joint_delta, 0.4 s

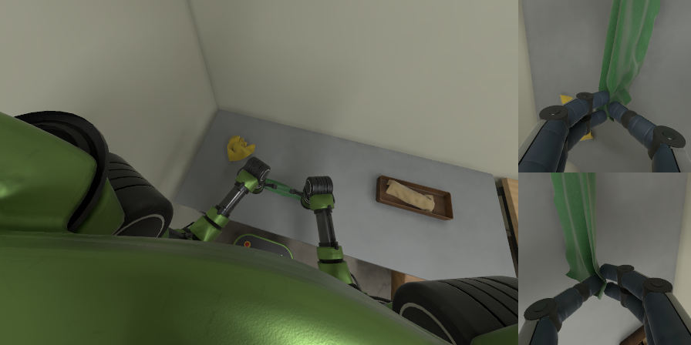R joints -21 -12 108 3 -104 21, 425 -105 959, 52 1 -85, 85 1 52, 0, tips 0 -10 144, 12 4 146, -12 5 146. L joints -21 -12 108 3 -104 22, 422 119 959, 53 1 -85, -85 -1 -53, 0, tips 0 12 145, 12 -3 147, -12 -4 147. Torso joints 822. Base. Head 18 66. Camera 92 25 1804, 39 12 -91, 31 -95 0

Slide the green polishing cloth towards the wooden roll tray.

R504496503500501496500t500505498i500495498m500496498 L495499502499499505500t500491497i500508496m500507497 B476433500
